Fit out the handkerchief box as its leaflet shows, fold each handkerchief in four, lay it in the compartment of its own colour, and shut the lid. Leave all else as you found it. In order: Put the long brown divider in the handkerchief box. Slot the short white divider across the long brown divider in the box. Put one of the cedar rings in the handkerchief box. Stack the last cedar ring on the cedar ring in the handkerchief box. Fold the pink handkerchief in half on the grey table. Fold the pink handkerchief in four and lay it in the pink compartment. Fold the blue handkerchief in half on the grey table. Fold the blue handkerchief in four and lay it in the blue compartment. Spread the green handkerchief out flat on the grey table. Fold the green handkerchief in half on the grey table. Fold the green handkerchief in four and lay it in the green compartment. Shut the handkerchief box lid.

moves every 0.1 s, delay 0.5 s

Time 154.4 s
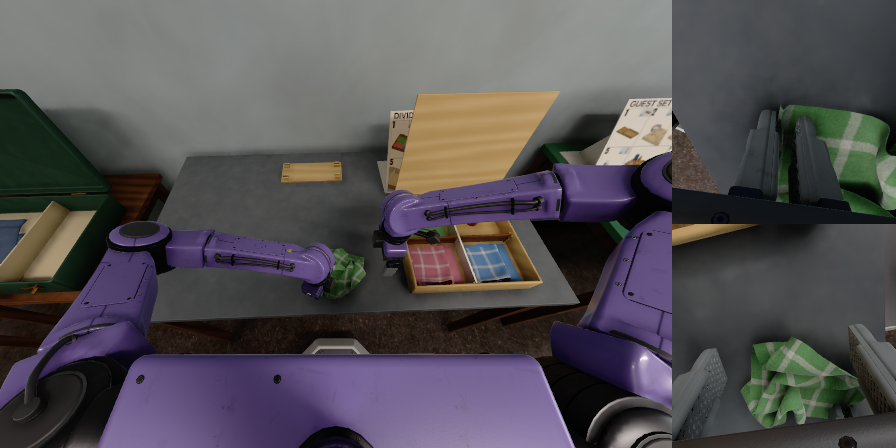C557 R541645319500600500501500400092e611550296 L494675305500600500544500590013e414595302 E500557

hold
hold
hold
R507494500 L500492499
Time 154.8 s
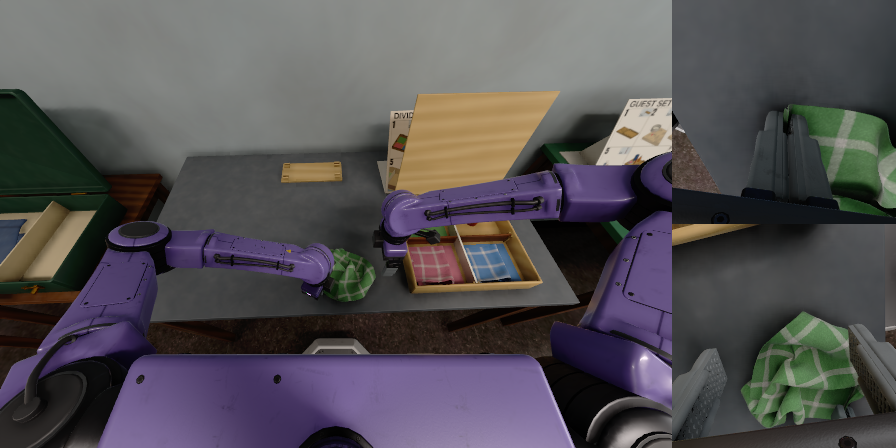C557 R541645319500600500501500400092e611550296 L494675305500600501544499590004e414595302 E500557

R515487499e516499486 L500481499e498492502
R527478498e528497474 L502465501499501500495e497484505
R535470497e535497464 L505453504500504500500e499478507
R541466496 L510444510500511500500e504472511
R543464496 L515439515500518501500e510468514
R538469497 L520435520499524501500e516465516
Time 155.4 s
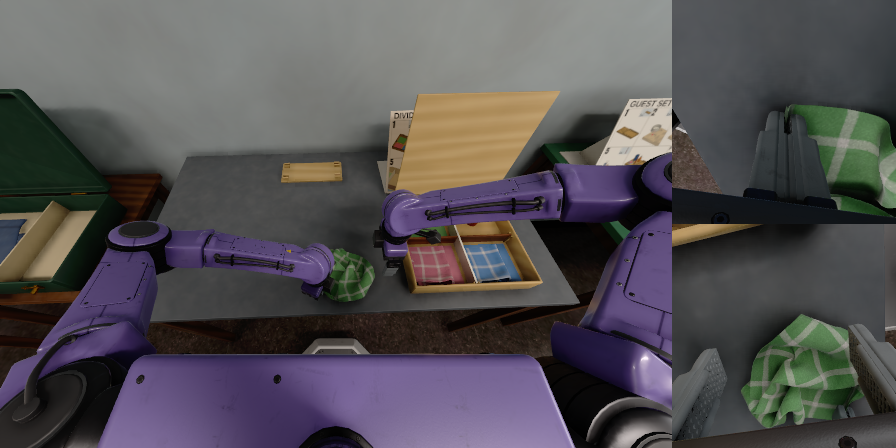C557 R542645319500600500501500400092e611550295 L494674304500600500544500590003e414595302 E500557

R530475498 L523433522499528501500e518466515
R519485499 L524432523499529500500e522465514
R510492499 L524432524500530500500e521466512
L525432525500529500500e524468511
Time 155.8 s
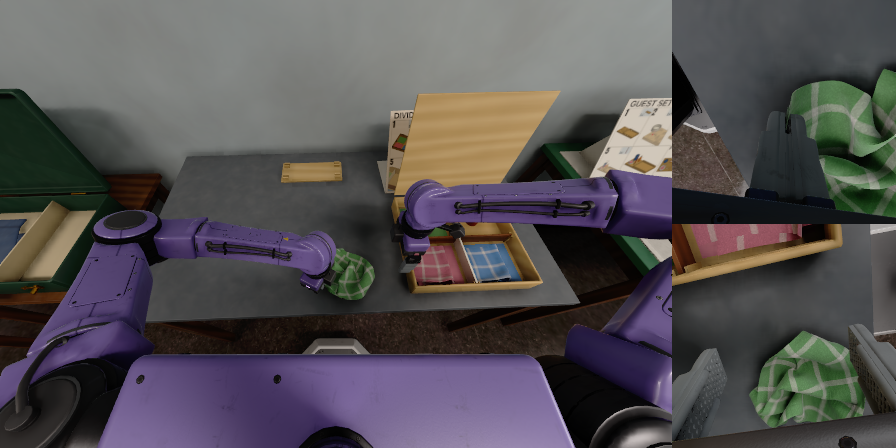C557 R552636318499600500501500400092e621549286 L495660306500600500549500587002e413589304 E500557

Re500498499 L526433526500529500500e527469510
L527435526500525500500e529469508
L528439527500522500500e533472507
L529441528500518500500
